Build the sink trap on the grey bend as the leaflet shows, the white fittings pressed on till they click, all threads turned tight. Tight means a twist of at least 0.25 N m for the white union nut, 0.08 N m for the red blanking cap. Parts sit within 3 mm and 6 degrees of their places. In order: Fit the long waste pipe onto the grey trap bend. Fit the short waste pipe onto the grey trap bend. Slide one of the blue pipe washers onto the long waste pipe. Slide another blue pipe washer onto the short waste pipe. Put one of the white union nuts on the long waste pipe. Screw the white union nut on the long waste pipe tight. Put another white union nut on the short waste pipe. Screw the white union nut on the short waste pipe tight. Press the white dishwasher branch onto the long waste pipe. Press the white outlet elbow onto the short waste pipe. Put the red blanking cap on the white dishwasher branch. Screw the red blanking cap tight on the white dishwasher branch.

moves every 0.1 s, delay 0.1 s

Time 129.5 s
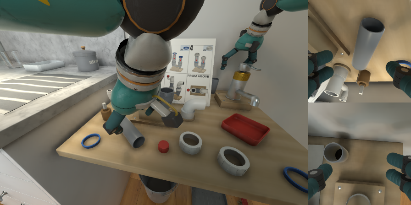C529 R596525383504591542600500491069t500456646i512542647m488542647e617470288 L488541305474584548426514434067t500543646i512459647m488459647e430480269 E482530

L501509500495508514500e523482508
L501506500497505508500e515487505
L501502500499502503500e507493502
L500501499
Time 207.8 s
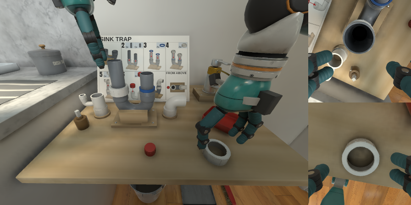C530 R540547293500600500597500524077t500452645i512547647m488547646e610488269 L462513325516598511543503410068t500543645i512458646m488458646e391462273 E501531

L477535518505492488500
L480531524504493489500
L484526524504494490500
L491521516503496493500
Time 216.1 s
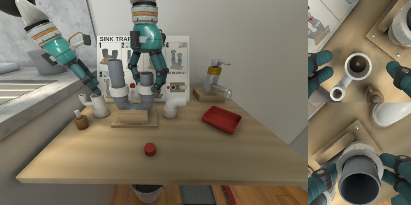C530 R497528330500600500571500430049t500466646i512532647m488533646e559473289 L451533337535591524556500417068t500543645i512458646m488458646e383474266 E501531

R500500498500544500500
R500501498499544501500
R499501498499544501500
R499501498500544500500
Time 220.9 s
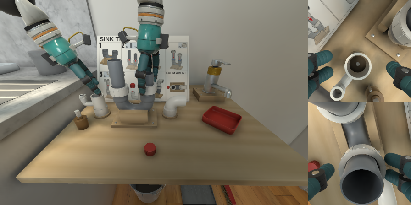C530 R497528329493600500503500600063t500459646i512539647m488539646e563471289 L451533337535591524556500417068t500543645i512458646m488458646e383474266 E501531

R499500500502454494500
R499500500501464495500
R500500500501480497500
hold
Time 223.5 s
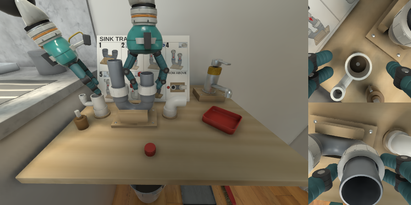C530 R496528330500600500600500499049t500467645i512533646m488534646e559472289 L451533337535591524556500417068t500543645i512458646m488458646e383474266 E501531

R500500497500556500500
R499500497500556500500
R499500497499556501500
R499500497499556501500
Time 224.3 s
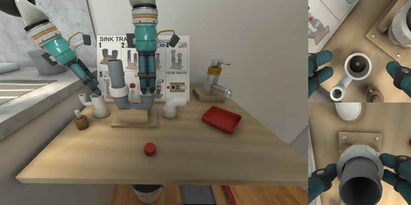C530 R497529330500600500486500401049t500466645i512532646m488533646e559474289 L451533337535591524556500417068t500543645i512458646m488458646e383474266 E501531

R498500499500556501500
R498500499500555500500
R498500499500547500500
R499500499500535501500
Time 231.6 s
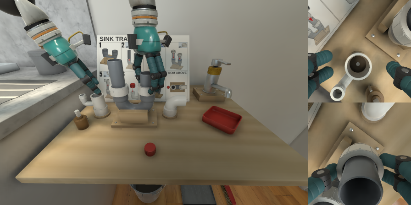C530 R497529330500600500543500410049t500466645i512532646m488533646e559474289 L451533337535591524556500417068t500543645i512458646m488458646e383474266 E501531

R500500498500559501500
R500500499500559500500
R499500499500558500500
R500500499500558500500
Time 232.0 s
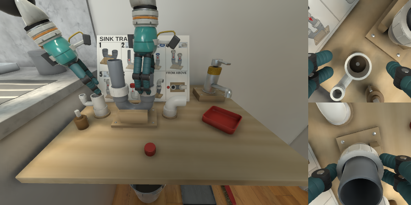C530 R497529330500600500457500410049t500466645i512532646m488533646e559476289 L451533337535591524556500417068t500543645i512458646m488458646e383474266 E501531

R500500499500559501500
R500500499500557501500
R500499499500548500500
R500499499499536500500
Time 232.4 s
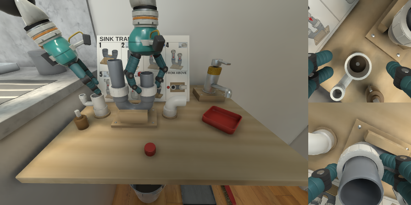C530 R497529330500600501404500473049t500466645i512532646m488533646e559477289 L451533337535591524556500417068t500543645i512458646m488458646e383474266 E501531

R500500499500520500500
R500499499500507500500
hold
hold
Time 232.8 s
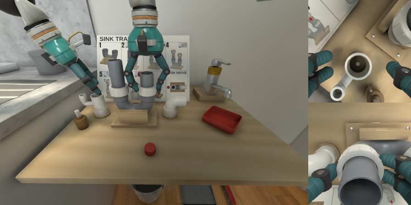C530 R497529329500600500400500499049t500466645i512532646m488533646e558478289 L451533337535591524556500417068t500543645i512458646m488458646e383474266 E501531

Rt500509498i500494499m500493499
Rt500501500i500500501m500500501
Rt500498500i500501500m500501500
Rt500497500i500502500m500502500
Rt500497500i500503500m500503500
Rt500495500i500505500m500505500
Rt500496500i500505500
hold
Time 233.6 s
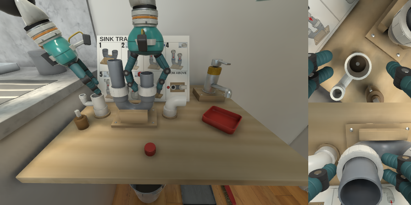C530 R497529329500600500400500498059t500461645i512537647m488538647e559478289 L451533337535591524556500417068t500543645i512458646m488458646e383474266 E501531

Rt500499500
hold
R500500501500493501500e501504499
R500500501500479503500
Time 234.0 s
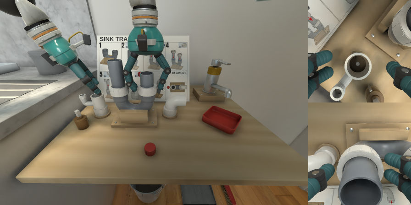C530 R497529330499600500400499494063t500459645i512539646m488539647e559478289 L451533337535591524556500417068t500543645i512458646m488458646e383474266 E501531

R500501501501464505500
R501500501503452506500
R501500500503445505500
R500500500504442502500
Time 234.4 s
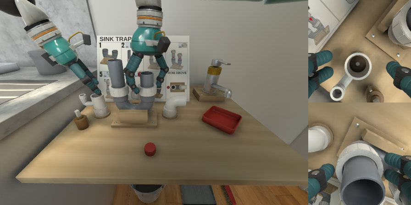C530 R497529330492600500426494433063t500459645i512539646m488539647e563479289 L451533337535591524556500417068t500543645i512458646m488458646e383474266 E501531

R499500501505442500500
R499500500505442500500
R500499500505442500500
R500499500505442500500
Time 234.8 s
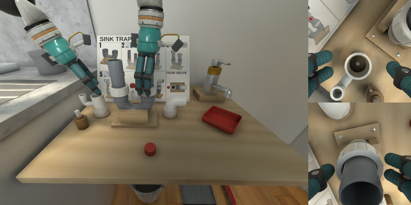C530 R497529330491600500505500400063t500459645i512539646m488539647e563476289 L451533337535591524556500417068t500543645i512458646m488458646e383474266 E501531

R500500500505443500500
R500500500505443500500
R499500500505442500500
R499500500505442500500
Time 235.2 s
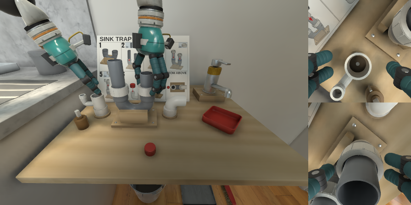C530 R497529330492600500580507440063t500459645i512539646m488539647e563475289 L451533337535591524556500417068t500543645i512458646m488458646e383474266 E501531

R500500500505442500500
R500500500505442500500
R500500499505442500500e501501499
R500500499505442500500
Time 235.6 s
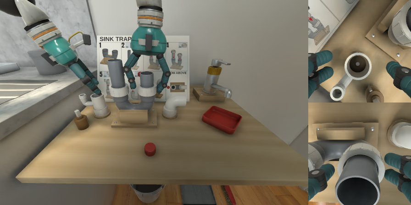C530 R497529330492600500597508523063t500459645i512539646m488539647e563474289 L451533337535591524556500417068t500543645i512458646m488458646e383474266 E501531

R500500499505442500500
R501500500505442500500
R501500500505442500500
R500500500505442500500
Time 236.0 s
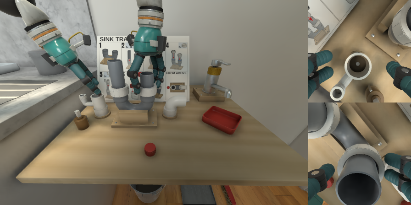C530 R497529329491600500544504590063t500459645i512539646m488539647e564473289 L451533337535591524556500417068t500543645i512458646m488458646e383474266 E501531

R500500500504442499500
R500500500504443496500
R500500500503448494500
R499500500501458494500
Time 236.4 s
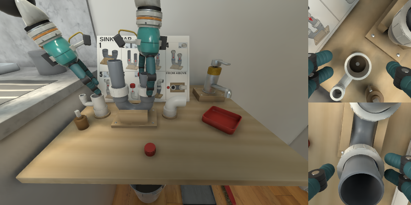C530 R497529329496600500462499593063t500459645i512539646m488539647e561471290 L451533337535591524556500417068t500543645i512458646m488458646e383474266 E501531

R500500500500472496500
R500500500500487498500
hold
hold
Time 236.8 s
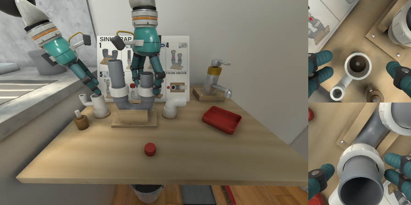C530 R497529329500600500440501580063t500459645i512539646m488539647e559470290 L451533337535591524556500417068t500543645i512458646m488458646e383474266 E501531

Rt500504500i500496500m500496500
Rt500512500i500488500m500488500
Rt500512500i500488500
Rt500501500i500499500m500499500
Rt500506499i500496499m500496499
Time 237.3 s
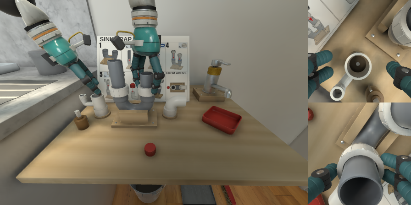C530 R497529329500600500440501580052t500465646i512534647m488534647e559470290 L451533337535591524556500417068t500543645i512458646m488458646e383474266 E501531

Rt500513497i500490498m500491498
R500500500500503500500t500517496i500487497m500487497
R500500500500514500500
R500500500500528501500t500518495i500484497m500484497
R500500500501541500500
R500500500500551500500
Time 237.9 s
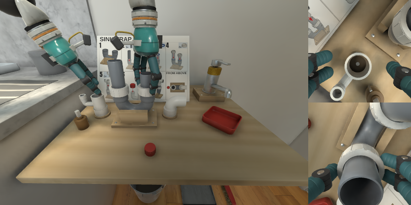C530 R497530329500600500466500594050t500466645i512533646m488533647e559470290 L451533337535591524556500417068t500543645i512458646m488458646e383474266 E501531

R500500500500555500500m500485497e500505500
R500500500500556500500
R500500500500556500500
R500500500500556500500
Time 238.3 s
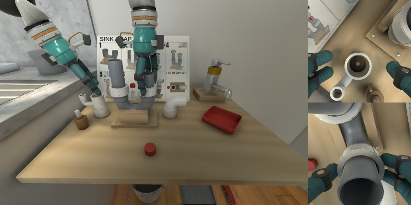C530 R497529329500600500546500589050t500466645i512533647m488533647e559472290 L451533337535591524556500417068t500543645i512458646m488458646e383474266 E501531

R500500500500556500500
R500500500500556500500
R500500500500556500500
R500500500500556500500
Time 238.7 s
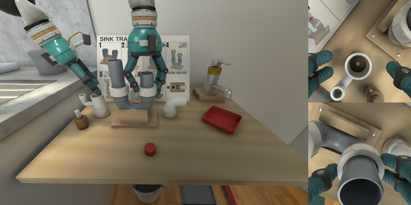C530 R496530330500600500597500524050t500466645i512533647m488533647e558472289 L451533337535591524556500417068t500543645i512458646m488458646e383474266 E501531

R500500499500556500500
R500500499500556500500e500506499
R500500499500556500500
R500500499500556500500
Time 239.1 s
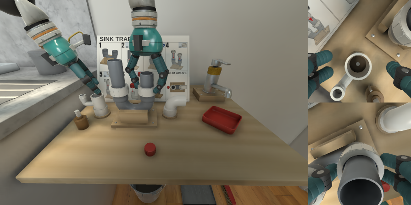C530 R497530330500600500582500443050t500466645i512533647m488533647e558474289 L451533337535591524556500417068t500543645i512458646m488458646e383474266 E501531

R500500499500556500500
R500500499500556500500
R500500499500556500500
R500500499500553500500
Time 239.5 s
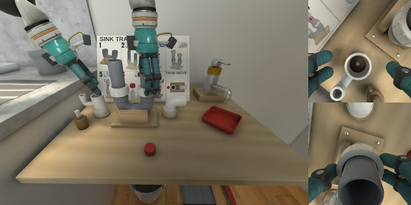C530 R497530330500600500512500401050t500466645i512533647m488533647e558476289 L451533337535591524556500417068t500543645i512458646m488458646e383474266 E501531

R500500500500539500500
R500499500500524500500
R500499500500517500500
R500500500500516500500
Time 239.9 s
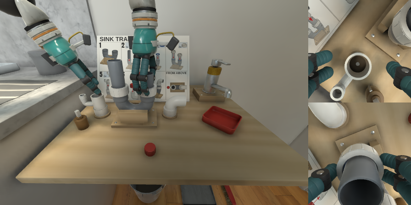C530 R497530330500600500461500408050t500466645i512533647m488533647e558476289 L451533337535591524556500417068t500543645i512458646m488458646e383474266 E501531

R500500500500516500500
R500500500500515500500
R500500500500515500500
R500500500500516500500
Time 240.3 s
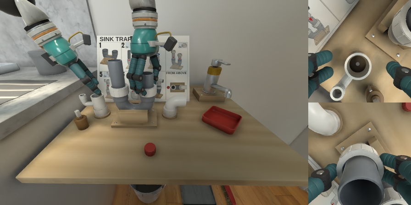C530 R497530330500600499440500420050t500466645i512533647m488533647e558477289 L451533337535591524556500417068t500543645i512458646m488458646e383474266 E501531

R500500500500516500500
R500500500500515500500
R500499500501512500500
R500500500500498500500
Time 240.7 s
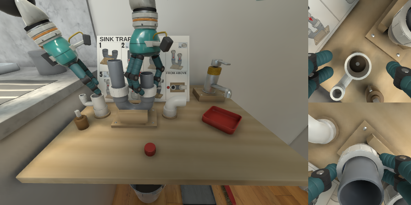C530 R497530330500600499424500435049t500466645i512531647m488533647e558477289 L451533337535591524556500417068t500543645i512458646m488458646e383474266 E501531

Rt500519495i500488497
hold
hold
hold
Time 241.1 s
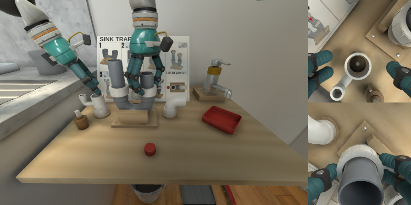C530 R497530330500600499427500432049t500466645i512532646m488533647e558477289 L451533337535591524556500417068t500543645i512458646m488458646e383474266 E501531

Rt500514497i500490498m500489498 L500510500t500496500i500504500m500504500
Rt500505499i500497499m500496499 L500520500t500495500i500505500m500505500
Rt500499500i500501500m500501500 L500526500t500495500i500505500m500505500
Rt500498500i500502500m500502500 L500525500t500496500
Rt500497500i500503500m500503500 L500520500t500485498i500511499m500511499
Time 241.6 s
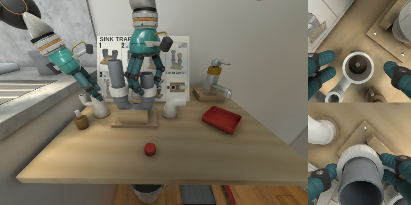C530 R497530330500600499427500432052t500464645i512533646m488534647e558477289 L451541337535591524556500417059t500538645i512462647m488463646e384479266 E501531

Rt500496500i500504500m500504500 L500511500t500495500i500504500m500504500
Rt500491500i500509500m500508500 Lt500502500i500499500m500499500
Rt500494500 L500501500
L500500500
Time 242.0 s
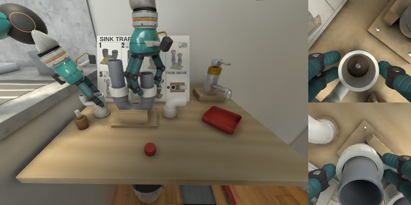C530 R497530330500600499427500432064t500458645i512539647m488540647e558477289 L451546337535591524556500417050t500533645i512466646m488467646e384481266 E501531

hold
R500498500 Lt500496500i500504500m500504500
R500486500 Lt500488500i500512500m500512500
R500473500500499500500
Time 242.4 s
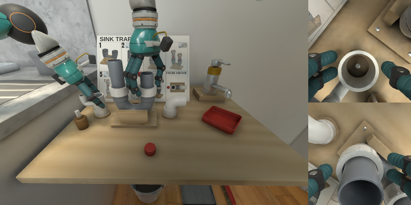C530 R497529330500600499427500432069t500456645i512543646m488543647e558476289 L451546337535591524556500417052t500535645i512466646m488466646e384481266 E501531

R500464500500495501500 Lt500488500i500512500m500512500
R500463500501490502500 Lt500495499i500504499m500504499
R501471500502480503500 Lt500482493i500512496m500514495
R502483500503470505500 Lt500470486i500520492m500523491
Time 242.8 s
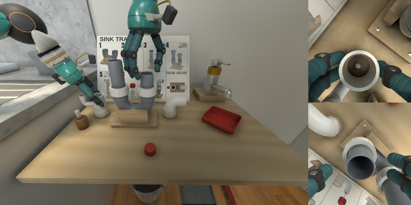C530 R497514330498600501435499424069t500456645i512543646m488543647e560468290 L451546337535591524556500417036t500527646i512475647m488473647e384481266 E501531

R504491501505466505500 Lt500476490i500516495m500519494
R507493502506466505500 Lt500476490i500518494m500522493
R510496503506466505500 L500500500
R512499503506466504500
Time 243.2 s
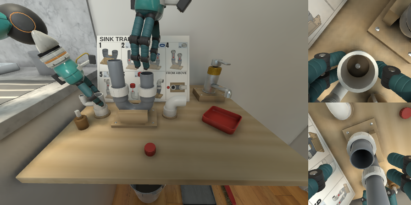C530 R499510330489599505481503402069t500456645i512543646m488543647e568468289 L451546337535591524556500417033t500525645i512476646m488474646e384481266 E501531

R513500503508466504500
R513500504509467504500 L500499500
R513500504510467503500 L500495500
R513500504510467502500 L500488500
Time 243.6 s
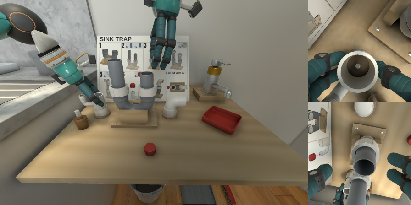C530 R505510332480597510531516406069t500456645i512543646m488543647e578470287 L451545337535591524556500417033t500525645i512476646m488474646e384480266 E501531

R513500504511467502500 L500476498
R513502503512467502500 L500466495
R512502503513467502500 L499459487
R512503503513468502500 L499457480
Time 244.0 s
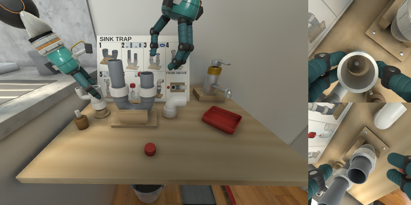C530 R510510333471595514571531437069t500456645i512543646m488543647e588472284 L451534335535591524556500417033t500525645i512476646m488474646e381473264 E501531

R511505502514468501500 L500456478t500474490i500520494m500523493
R510507502515468500500e516512491 L503455479t500471487i500522492m500526491
R509508502516469500500e515513491 L508453485t500468485i500525491m500528490
R508509502516469500500 L512453493t500469485i500524491
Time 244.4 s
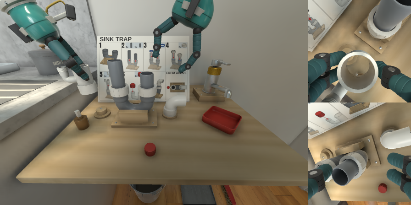C530 R514512334462591518590541485069t500456645i512543646m488543647e595477280 L452514325535591524557500418033t500524645i512476646m488474646e378463260 E501531

R507513502517470499500 L517455500t500472488i500522493m500525492
R505514502518470499500 L521457506t500475490i500519494m500522493
R503517501519470499500 L522464509t500476491i500518494
R502520500519471499500 L520475509
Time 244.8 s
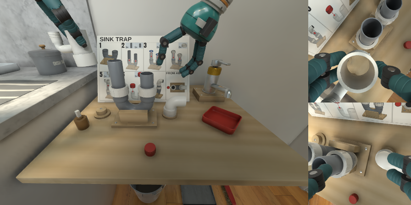C530 R517518335454586522586536537069t500456645i512543646m488543647e601482276 L460495326535591524556500417033t500524645i512476646m488474646e384457267 E501531

R501522499520472498500 L512494505
R501522499521472498500 L504509502
R501520500519475498500 L500511500e499501499
R500517500517479498500
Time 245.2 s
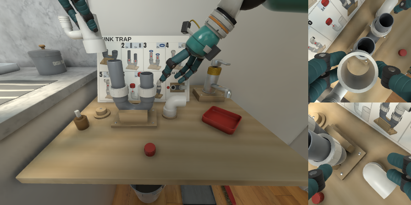C530 R517527335446580526562517577069t500456645i512543646m488543647e605489272 L464493328535591523556500417033t500525645i512476646m488474646e386457269 E501531

R500513500514484498500
R500510499509489499500
R500505500505494500500
hold
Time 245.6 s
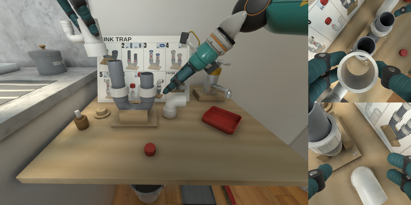C530 R517532335442577528544501590069t500456645i512543646m488543647e606492270 L464494328535591524556500417033t500525645i512476646m488474646e386457269 E501531

hold
hold
L509502502500499502500
L519503505499499504500
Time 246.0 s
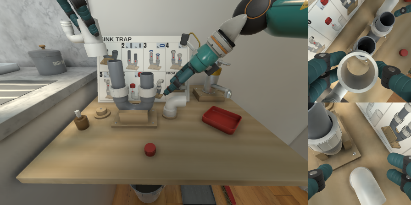C530 R517532335442576528543500590069t500456645i512543646m488543647e606492270 L466494328534591524557500418033t500525645i512476646m488474646e388457270 E501531

L524505506498500505500
L523506505498500505500
L515510502
L505512501
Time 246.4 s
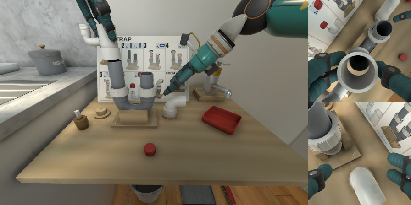C530 R517532335442576528543500590069t500456645i512543646m488543647e606492270 L474497330528594522557502418033t500525645i512476646m488474646e396457277 E501531

L500513500
L499510500
L500506500
hold
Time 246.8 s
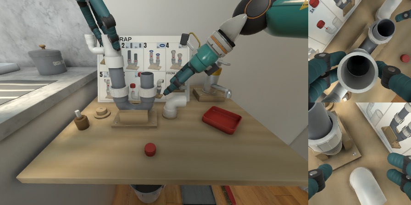C530 R517532335442576528543500590069t500456645i512543646m488543647e606492270 L474501330528593522557502418033t500525645i512476646m488474646e396459277 E501531

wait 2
L500501500
L500503500
L500505500
L500506500
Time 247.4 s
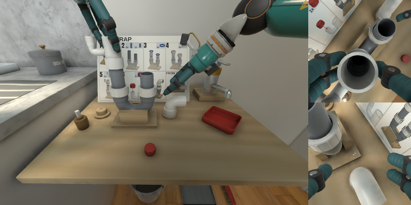C530 R517532335442576528543500590069t500456645i512543646m488543647e606492270 L474502330528593522557502418033t500525645i512476646m488474646e396460277 E501531

L500507500t500475490i500519494m500523492
L500509500t500471487i500522492m500526490
L500511500t500468485i500524491m500529489
L500513500t500467484i500526491
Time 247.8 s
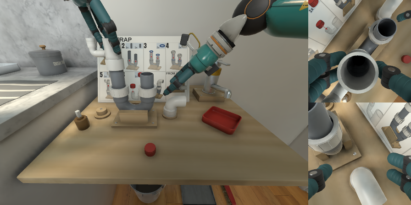C530 R517533335442576528543500590069t500456645i512543646m488543647e606492270 L474503330529593522557502418032t500524645i512476646m488474646e396461277 E501531

L499515500m500529489
R500499501 L499517500t500467484i500526490m500528490
L500519500
R500501502 L500501502500500500500
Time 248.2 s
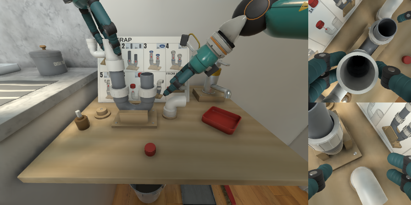C530 R517533335442576528543500590069t500456645i512543646m488543647e606492270 L474504331529593523557503418032t500524644i512476645m488474646e396461277 E501531

L500500502499500501500
hold
hold
hold
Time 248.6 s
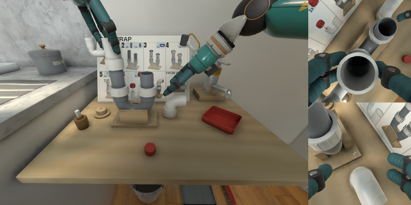C530 R517533335442576528543500590069t500456645i512543646m488543647e606492270 L474503330528593523557503418032t500524644i512476645m488474646e396460277 E501531

hold
L500502501499500500500
L500499501
L500497501
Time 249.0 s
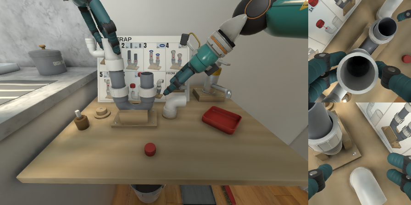C530 R517532335442576528543500590069t500456645i512543646m488543647e606492270 L474503330528593522557502418032t500524644i512476645m488474646e396460277 E501531

L501497501t500469485i500524492m500526491
Lt500468485m500527491
Lt500467484i500525491m500528490
L500497501i500526490
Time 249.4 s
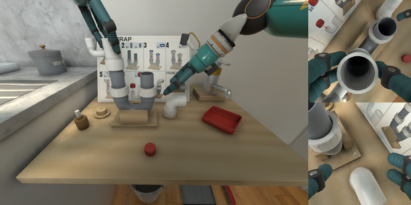C530 R517532335442576528543500590069t500456645i512543646m488543647e606492270 L474503330528594522557502418032t500524644i512476646m488474646e396460277 E501531

L500500500500500500500
hold
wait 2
L500500500500500500500
hold
